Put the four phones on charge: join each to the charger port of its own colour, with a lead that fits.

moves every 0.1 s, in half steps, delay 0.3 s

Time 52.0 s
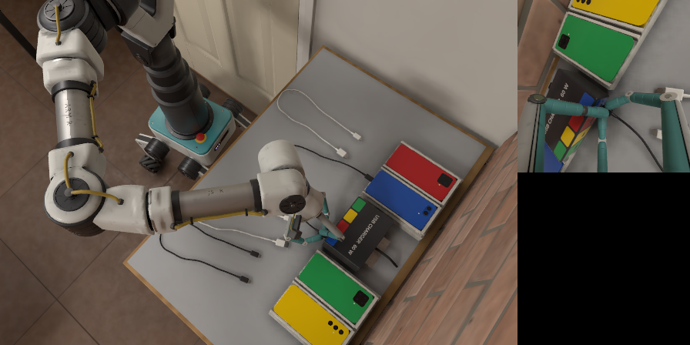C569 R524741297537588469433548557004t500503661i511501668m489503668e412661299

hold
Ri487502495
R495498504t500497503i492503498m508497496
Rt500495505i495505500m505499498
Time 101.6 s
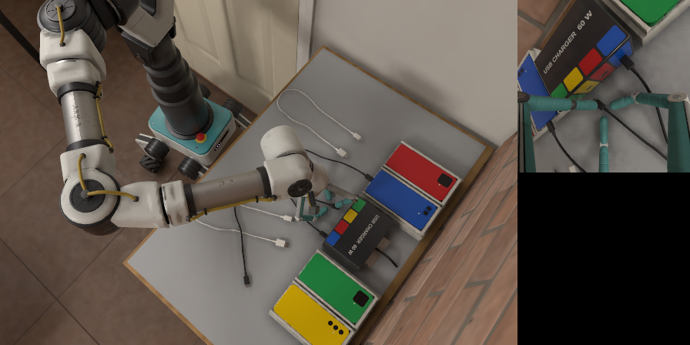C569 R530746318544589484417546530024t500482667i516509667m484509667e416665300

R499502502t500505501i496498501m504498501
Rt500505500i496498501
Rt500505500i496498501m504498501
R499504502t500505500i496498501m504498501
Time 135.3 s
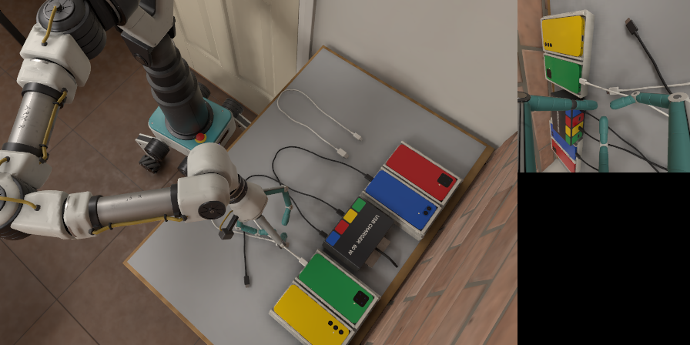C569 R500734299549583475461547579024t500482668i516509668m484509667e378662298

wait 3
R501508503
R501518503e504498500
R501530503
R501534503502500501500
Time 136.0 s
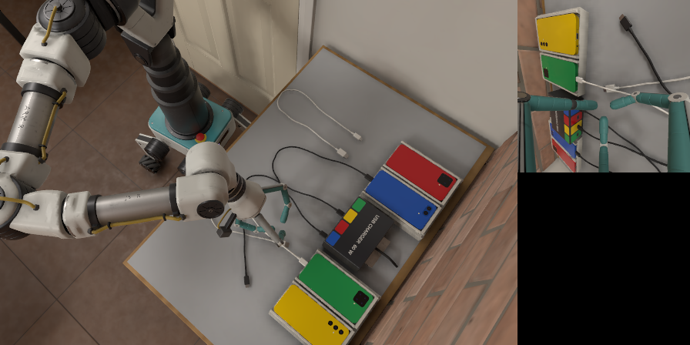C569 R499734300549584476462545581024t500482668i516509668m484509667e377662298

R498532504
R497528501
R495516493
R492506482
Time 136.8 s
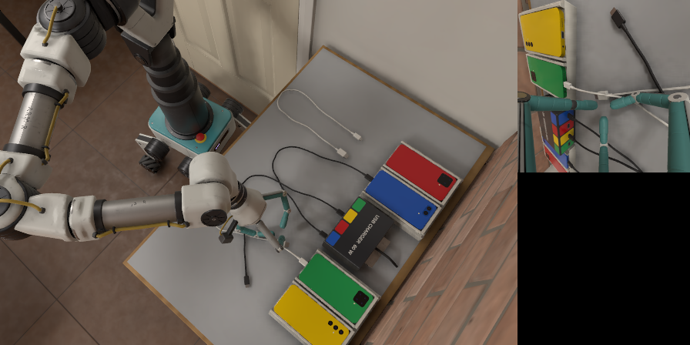C569 R498742298549584477462544581024t500482668i516509668m484509667e378663298

R490484476497496501500
R494472490495488502500
R496466500491476504500
R493468501487466507500
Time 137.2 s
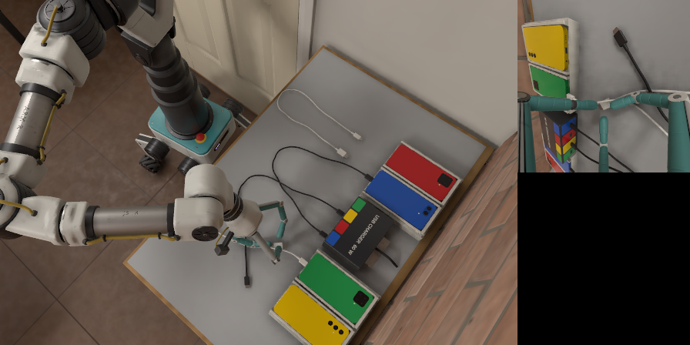C569 R496742292549584477462544581024t500482668i516509668m484509667e375663298

R488476500486460508500
R486480497485456510500
R486484497485454510500
R484486496485454510500
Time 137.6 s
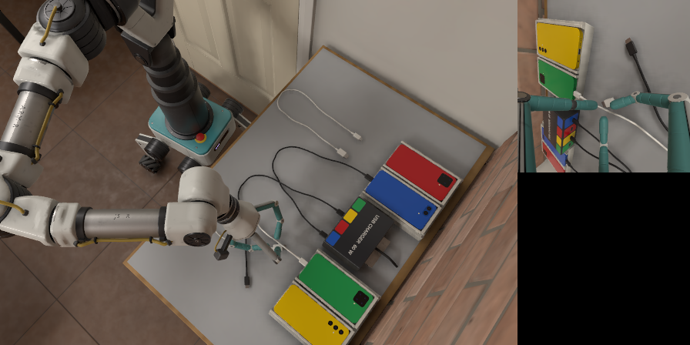C569 R495738291549584479450547573024t500482668i516509668m484509667e372662298

R484490496484454509500
R484490496484454509500
R483490498484454509500
R481488497485454510500
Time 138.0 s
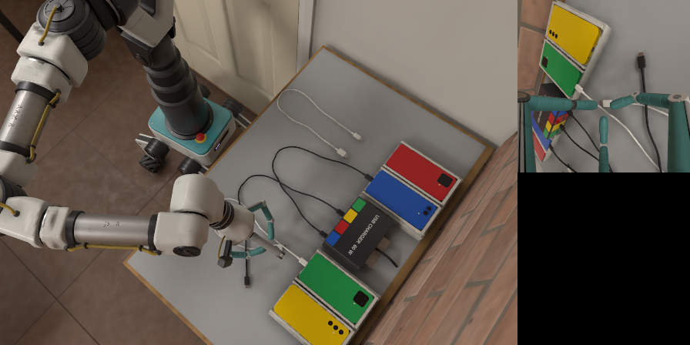C569 R493736291549586485431549554024t500482668i516509668m484509667e370662299

R478488495485454510500
R477488492486458508500
R482490495490470506500
R491494500
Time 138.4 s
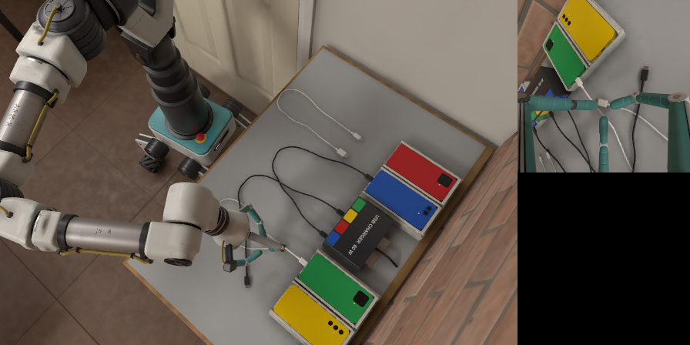C569 R490734290548587490418548530024t500482668i516509668m484509667e367662300

hold
hold
hold
hold
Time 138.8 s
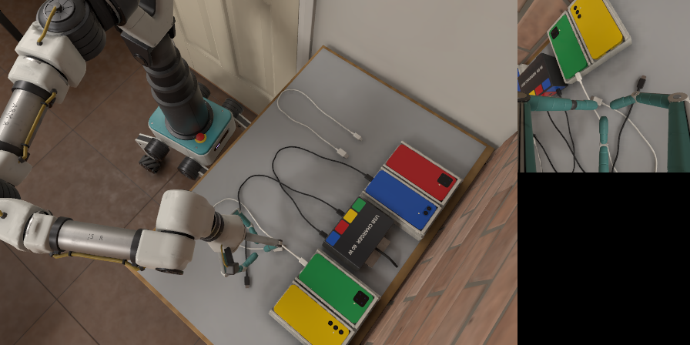C569 R487733289546588493413547513024t500482668i516509668m484509667e365662300

hold
R505510507500488500500
R510522510500476500500
R516534513500462500500e514506496
R518536512500458500500
R518538512498460499500
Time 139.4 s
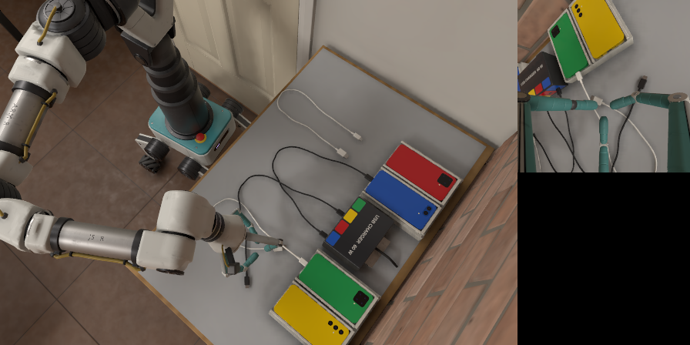C569 R488734290546589494412547511024t500482668i516509668m484509667e366662300

R521540511498468499500
R521536511
R519530508500490500500
R511516506
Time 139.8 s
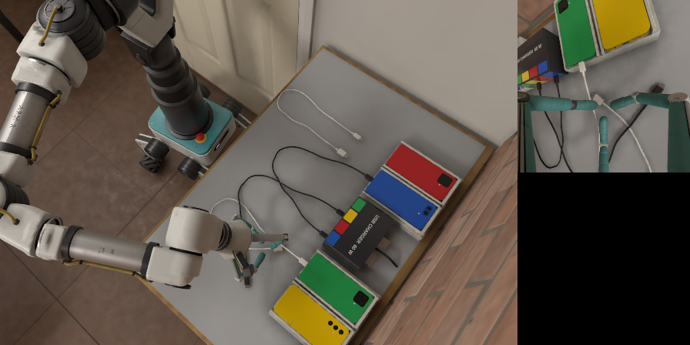C569 R491740292546589503412546493024t500482668i516509668m484509667e369663299

hold
hold
hold
R501500503t500505500i496498500m504498500
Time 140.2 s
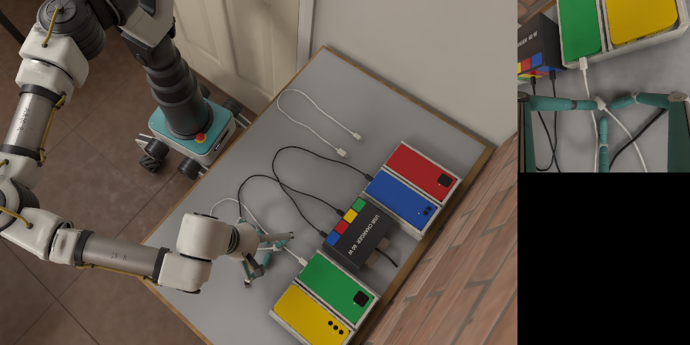C569 R494746293546589507413546485024t500482668i516509668m484509667e373665298

R501502503
Rt500505500i496498500m504498500
Rt500505500i496498500m504498500
Rt500505500i496498501m504498501
Rt500505500i496498501m504498501
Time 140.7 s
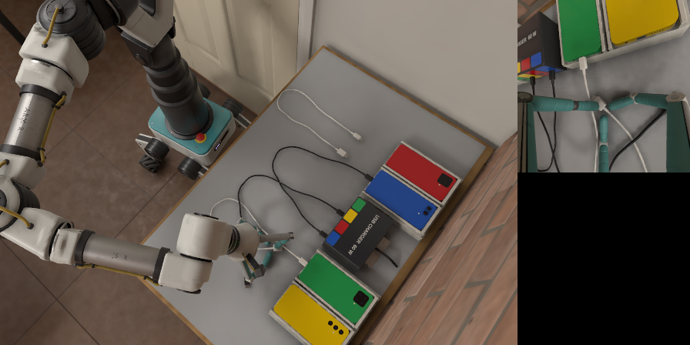C569 R494746293546589507413546485017t500486668i513507667m487507667e374665298

R498502504t500505500i496498501m504498501
R498506504t500505500i495498500m505498500
R498510504t500505500i499499500m501500500
R498514504t500504497i494496496m506497496
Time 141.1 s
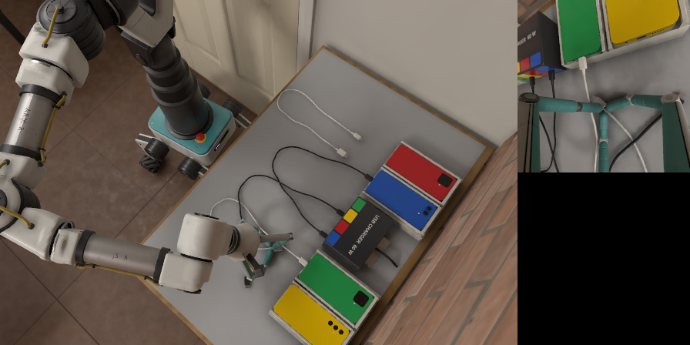C569 R494746293546589507413546485006t500491668i509505668m492505668e374665298

Rt500508494i489493492m511494492
Rt500511492i485491489m515491489
Rm515493490
R501510503t500508496i486493491
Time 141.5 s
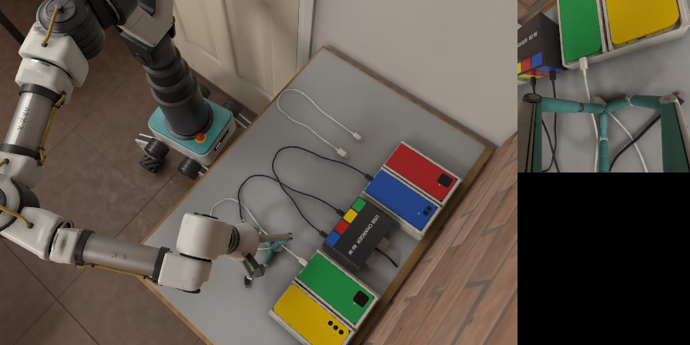C569 R494746293546588507413547485003t500494667i508505668m493504669e373665298

hold
hold
hold
hold
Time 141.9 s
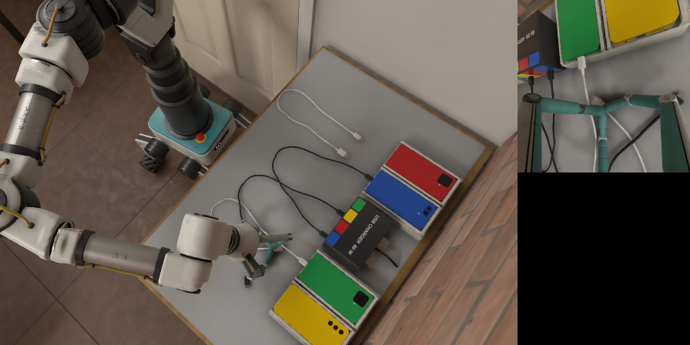C569 R494747293546589507413546485000t500497663i507503667m493502667e374665298

hold
R501504503
R501498503
R501492503
R499488502
R494484499
R489480496t500504499i490495494m510495494
R481478492
